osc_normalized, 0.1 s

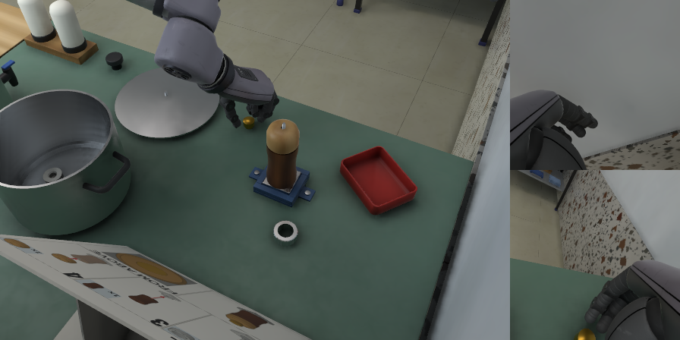R 294 -192 27, 0 0 -100, 81 59 0, 30, tips 16 24 125, 23 70 126, 5 68 125, -12 41 59, -28 39 53. L 637 -18 204, 0 0 -100, -100 0 0, 96, tips 15 12 123, 26 -105 124, 5 -106 125, -16 -106 122, -40 -102 103. Base. Camera 411 -810 644, -11 62 -78, 99 15 -2

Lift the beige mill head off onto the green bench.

[0.013, -0.019, 0.072, 0.000, 0.000, 0.000, 0.00, -0.006, -0.022, 0.000, 0.002, 0.021, 0.000, 0.000, 0.023, 0.000, 0.001, 0.007, 0.009, 0.001, -0.006, 0.022, 0.000, 0.000, 0.000, 0.000, 0.000, 0.000, -1.00, 0.000, 0.000, 0.000, 0.000, 0.000, 0.000, 0.000, 0.000, 0.000, 0.000, 0.000, 0.000, 0.000, 0.000, 0.000, 0.000, 0.000, 0.000]
